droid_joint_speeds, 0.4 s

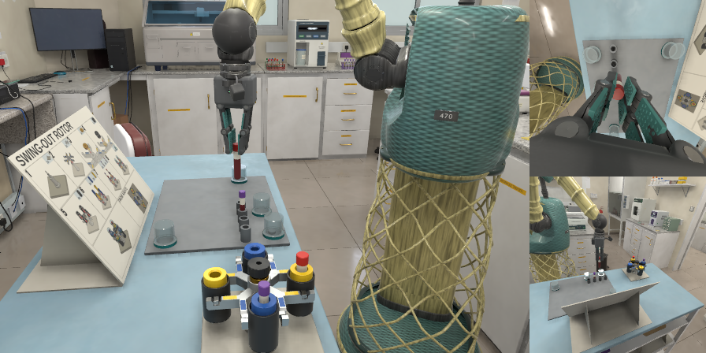R joints 156 20 -7 111 -22 -44 -13, 659 -405 222, -1 0 -100, 26 -97 0, 15. Torso joints 680. Camera 1387 5 475, -84 -40 -37, -43 90 1

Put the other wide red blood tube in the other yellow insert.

[-0.33, -0.12, 0.24, -0.48, 0.14, -0.19, 0.04, 1.00, 0.000]
